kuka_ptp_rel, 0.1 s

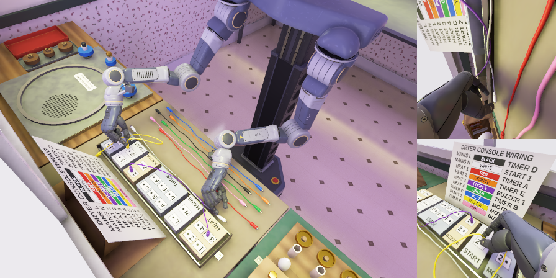R joints 11 44 7 59 36 -83 -18, 627 -189 103, -14 50 -86, 97 25 -2, 0, tips 14 37 125, 16 54 126, 7 44 68, -10 42 60, -21 41 54. L joints -1 10 -27 85 -55 -69 8, 527 215 32, 17 80 -57, -98 19 -3, 11, tips 15 -29 125, 15 -65 126, 7 -44 75, -10 -40 66, -21 -39 59. Torso joints 575. Base. Camera 883 437 920, -47 -41 -78, -71 70 7

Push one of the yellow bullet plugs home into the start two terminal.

R: PTP_REL {A1 0.01, A2 -0.13, A3 0.02, A4 -0.06, A5 0.03, A6 0.13, A7 -0.14}
L: GRIP(11.0)
